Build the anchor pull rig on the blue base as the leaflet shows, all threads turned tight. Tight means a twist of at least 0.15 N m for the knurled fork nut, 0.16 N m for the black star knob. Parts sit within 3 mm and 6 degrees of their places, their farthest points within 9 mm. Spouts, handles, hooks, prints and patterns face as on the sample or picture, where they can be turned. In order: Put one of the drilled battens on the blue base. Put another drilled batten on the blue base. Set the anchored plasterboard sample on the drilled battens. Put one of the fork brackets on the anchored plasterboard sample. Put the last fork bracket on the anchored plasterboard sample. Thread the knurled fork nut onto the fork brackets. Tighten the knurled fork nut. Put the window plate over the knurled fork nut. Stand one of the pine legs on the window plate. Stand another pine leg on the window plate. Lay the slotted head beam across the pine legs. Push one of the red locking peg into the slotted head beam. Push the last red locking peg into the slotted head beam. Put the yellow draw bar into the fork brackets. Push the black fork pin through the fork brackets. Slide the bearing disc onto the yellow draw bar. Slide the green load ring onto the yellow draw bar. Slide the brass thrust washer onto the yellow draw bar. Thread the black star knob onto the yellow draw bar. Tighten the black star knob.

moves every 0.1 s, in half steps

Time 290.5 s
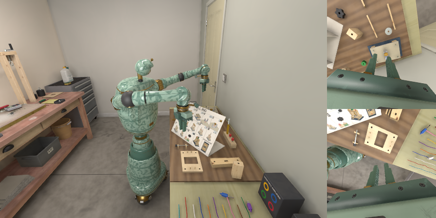C523 R521617443500600499554499416017e448567448 L595616618502600499563500578026e541589661

R500468500e501468510 L500468500e498466498
R500464500e503466510 L500464500e498464498
R498462500e505464511 L498462502e497460496
R500460500e503460512 L500460500e496456498
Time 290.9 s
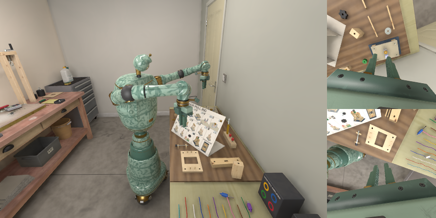C523 R521610443500600499554499416017e448560450 L595609618502600499563500578026e541580660

R500462500e504460513 L500460500e499456496
R500466500e503464510 L500464500e498458498
R500472500500500500500e503468508 L500474500e498464498
R500484500e505476507 L500482500502500500500e498476498
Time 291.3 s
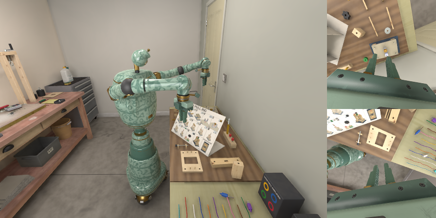C523 R521603443500600499554499416017e449552453 L595602618502600499563500578026e540571660

R500494500e502492502 Le500488498
hold
L500498500
R498496500500500500500
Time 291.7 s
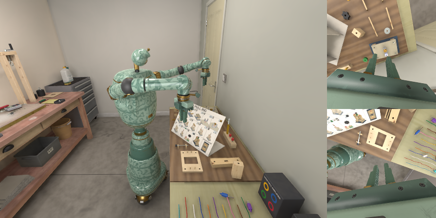C523 R522603443500600499554499416017e449551453 L595601618501600500563499578026e540570660

R498496502
hold
B503496500
B507489500
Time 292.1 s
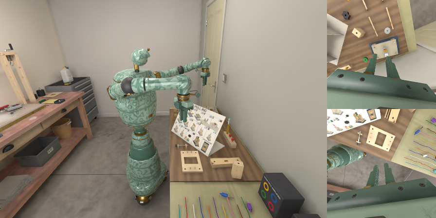C523 R522602443500600499554499416017e449551452 L595601617502600500563499578026e540570659

B512481500
B517474500
B520470500
B521468500
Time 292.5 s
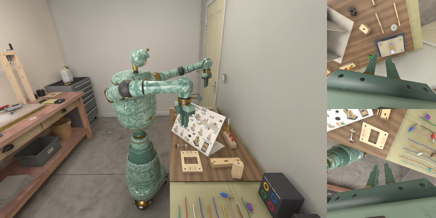C523 R521602430500600499554500416017e449551440 L595601604502600500563499578026e540570646

B521469500
B519473500
B515478499
B510485499
